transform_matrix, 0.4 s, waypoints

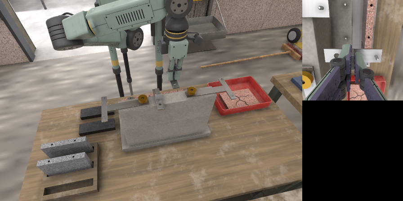R 534 213 285, 1 0 -100, -96 -27 -1, 3. Base. Camera 1032 190 711, -66 -8 -75, -8 100 -4
matrix: 0.270 -0.963 0.010 0.534 -0.963 -0.270 -0.001 0.213 0.004 -0.010 -1.000 0.285; gripper: 0.003
base: 0.000 0.000 0.000

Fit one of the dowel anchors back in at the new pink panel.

matrix: 0.270 -0.963 0.004 0.529 -0.963 -0.270 -0.001 0.211 0.002 -0.004 -1.000 0.216; gripper: 0.000
